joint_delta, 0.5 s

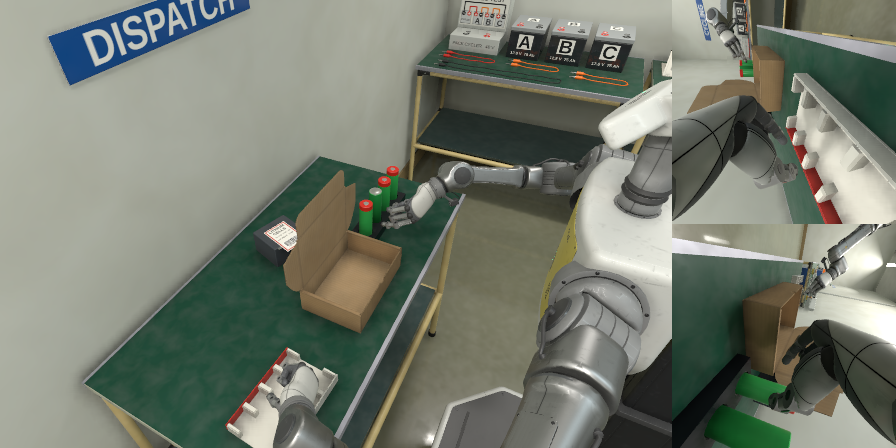R joints 9 54 -17 113 -96 35 76, 569 -210 108, 87 13 -48, -15 99 0, 31, tips 13 18 134, 17 84 135, 7 47 80, -11 43 71. L joints 25 89 -64 114 16 11 -13, 567 376 70, 77 -4 -64, 5 100 0, 19, tips 15 -26 134, 16 -75 135, 7 -47 80, -11 -43 71. Torso joints 721. Base. Camera 208 726 939, 38 -66 -65, -88 -48 -3

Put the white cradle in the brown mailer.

R499500500501500500500499t500500500m500500500r500500500 L537424458409486517493501t500500500i500500500m500500500r501500501 B500500500
